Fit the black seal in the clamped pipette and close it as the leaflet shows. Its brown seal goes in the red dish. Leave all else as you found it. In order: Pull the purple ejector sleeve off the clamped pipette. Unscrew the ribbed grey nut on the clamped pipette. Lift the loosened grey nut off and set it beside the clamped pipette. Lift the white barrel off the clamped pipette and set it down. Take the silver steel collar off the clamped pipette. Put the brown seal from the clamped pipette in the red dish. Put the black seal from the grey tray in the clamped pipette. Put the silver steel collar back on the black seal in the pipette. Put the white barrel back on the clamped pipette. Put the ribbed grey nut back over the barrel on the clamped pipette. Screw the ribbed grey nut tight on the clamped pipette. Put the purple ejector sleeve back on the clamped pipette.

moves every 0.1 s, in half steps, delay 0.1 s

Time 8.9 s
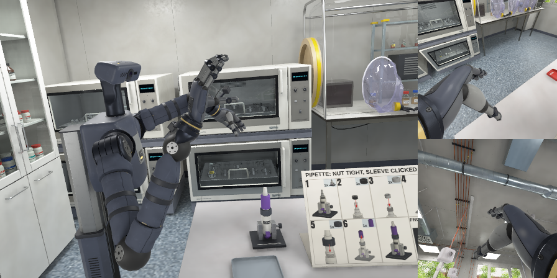C515 R512515454591466525467406493096t515488623i521606624m504606625r487607622l472604602e439623429 L526579571551584482466500406096t515512623i521394624m504394625r487393622l472396602e478549633

R510518563438544453500
R507530573435540450500
R504544584433536449500
R501560591431532445500
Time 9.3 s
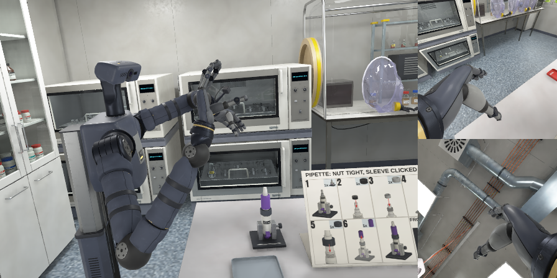C515 R513519467582446519444429543096t515488623i521606624m504606625r487607622l472604602e439622429 L527579572551584482466500406096t515512623i521394624m504394625r487393622l472396602e478549633

R496578598431526442500
R493596602430518440500e503486490
R484612604427508437500e507482488
R474628603426498436500e513480490
